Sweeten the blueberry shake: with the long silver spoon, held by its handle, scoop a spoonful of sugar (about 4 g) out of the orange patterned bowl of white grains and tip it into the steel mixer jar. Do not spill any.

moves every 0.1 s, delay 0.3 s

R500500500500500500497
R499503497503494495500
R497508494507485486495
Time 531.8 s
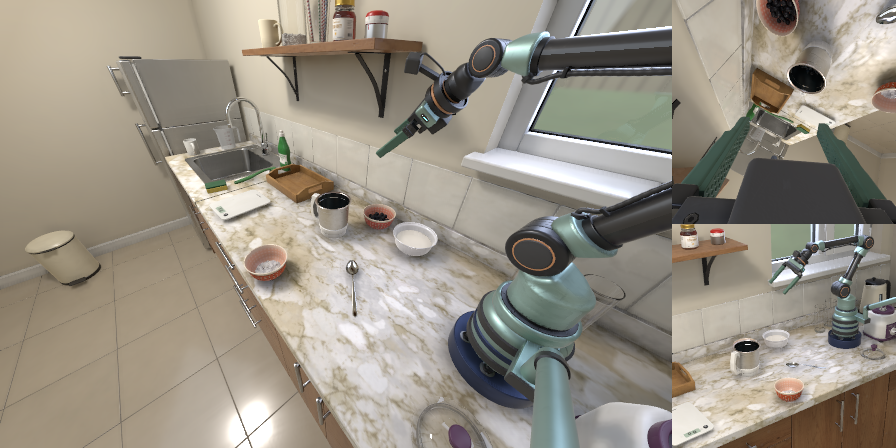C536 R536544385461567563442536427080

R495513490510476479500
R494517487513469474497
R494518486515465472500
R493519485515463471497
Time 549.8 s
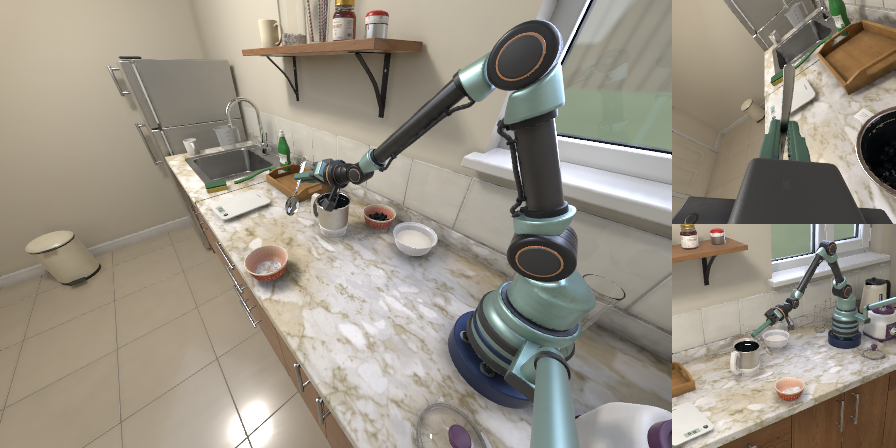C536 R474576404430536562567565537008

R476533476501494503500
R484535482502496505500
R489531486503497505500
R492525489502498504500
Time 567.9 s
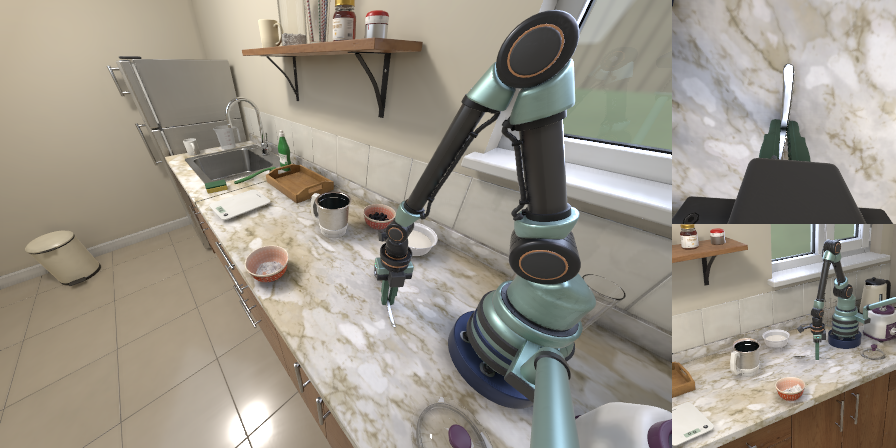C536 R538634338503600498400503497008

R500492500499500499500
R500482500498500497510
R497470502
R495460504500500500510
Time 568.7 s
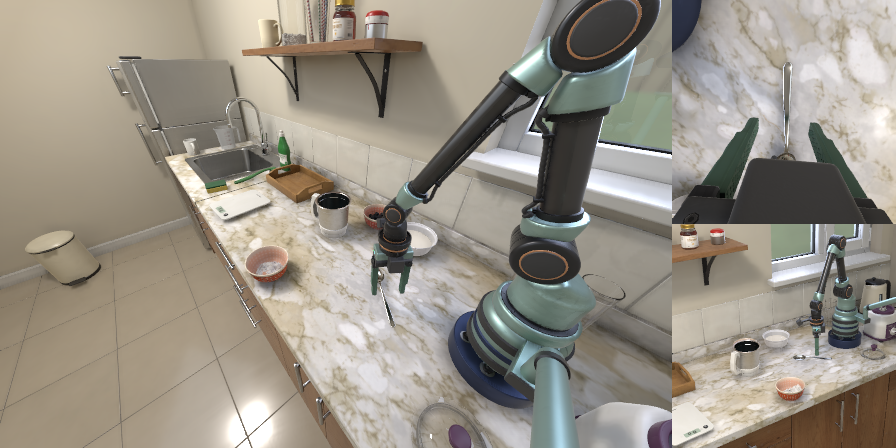C536 R537619339504600497400504497060

R488470509506500509500
R489476507506500508500
R493486504504500505500
R498495502
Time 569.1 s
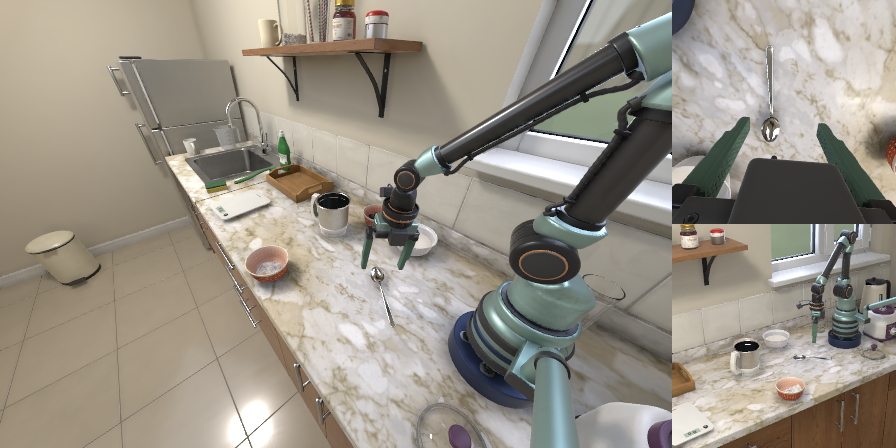C536 R531601343489599508401489497080

hold
hold
hold
hold
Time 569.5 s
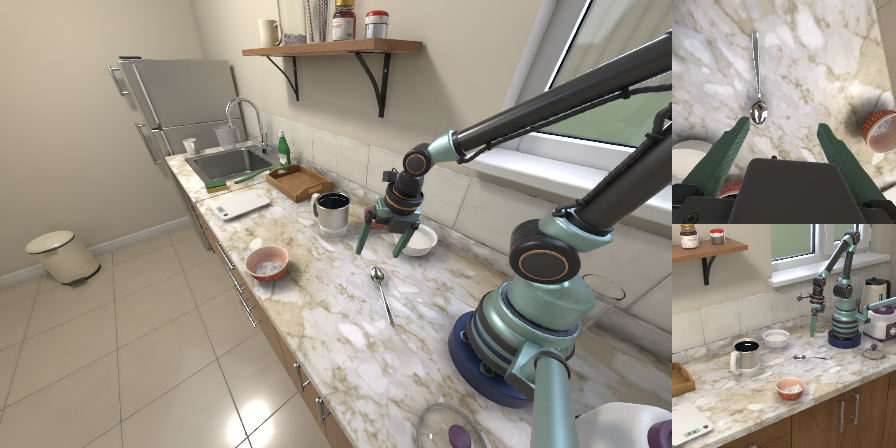C536 R529596345483598512401483496080

hold
hold
hold
hold
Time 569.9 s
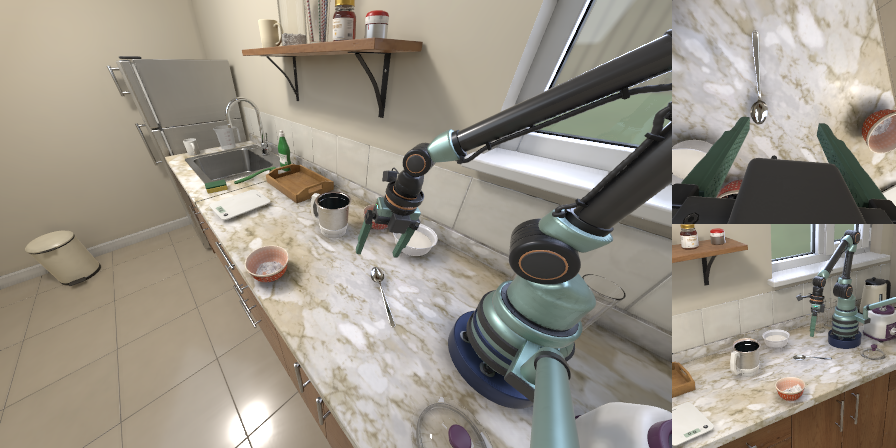C536 R529596345483598512401484496080

hold
hold
hold
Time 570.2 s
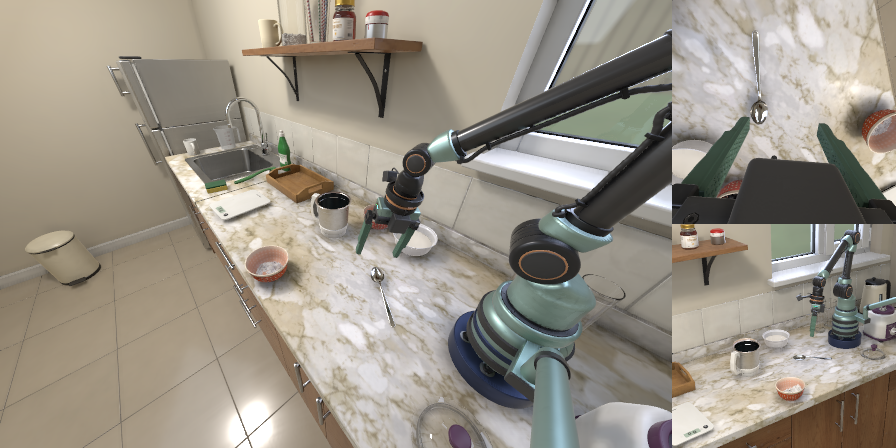C536 R529596345483598512401484496080

hold
hold
hold
hold
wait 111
done
